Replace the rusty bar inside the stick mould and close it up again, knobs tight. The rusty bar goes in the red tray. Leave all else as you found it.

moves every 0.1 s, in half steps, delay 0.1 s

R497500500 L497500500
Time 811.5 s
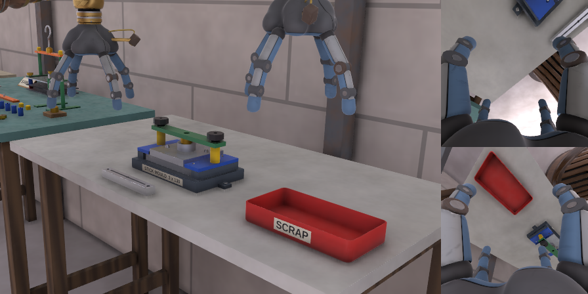C516 R530541478500600500431500572195t500390679i609500679m500609679r391500679e475477390 L417561571500600500569500428196t500610679i610500679m500390679r390500679e362496483

Le489508509
Le470518520
L496502499e459522529
Le456522533
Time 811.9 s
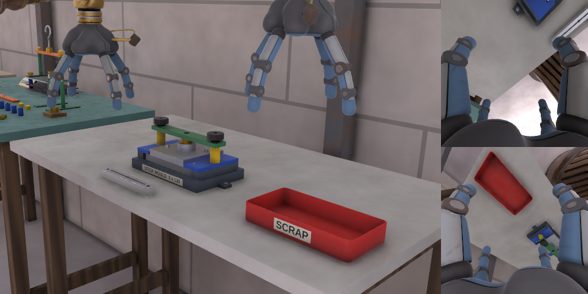C516 R531542478500600500431500572195t500390679i609500679m500609679r391500679e475477391 L417561570500600500569501428196t500610679i610500679m500390679r390500679e359498485

L497502500e460520535
Le461518536
Le463516537
Le467516535
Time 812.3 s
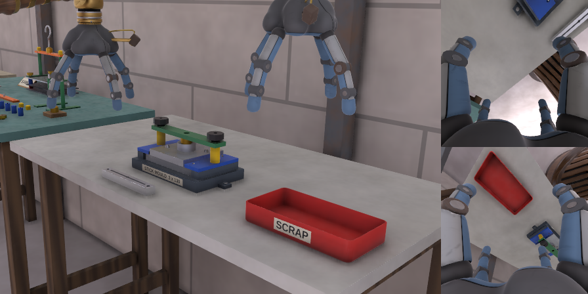C516 R531541478500600500431500572195t500390679i609500679m500609679r391500679e475477391 L417561570500600501569501428196t500610679i610500679m500390679r390500679e350502492

Le468514534
Le471512533
Le472508532
Le476508530
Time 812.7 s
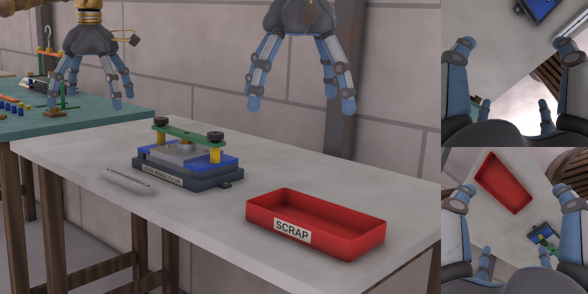C516 R530542478500600500431500572195t500390679i609500679m500609679r391500679e475477391 L417561571500600501569501428196t500610679i610500679m500390679r390500679e342505499

Le478506526
Le481506526
Le482504524
Le485504521
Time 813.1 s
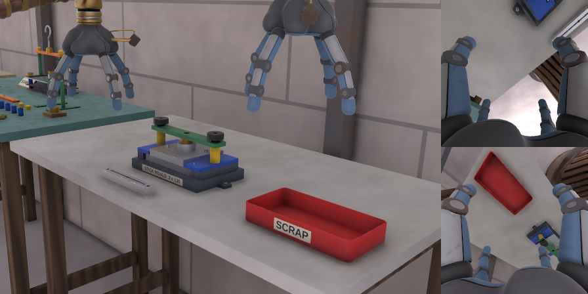C516 R530542478500600500431500572195t500390679i609500679m500609679r391500679e475477391 L417561570500600500569500428196t500610679i610500679m500390679r390500679e338506505

Le487504518
hold
hold
hold
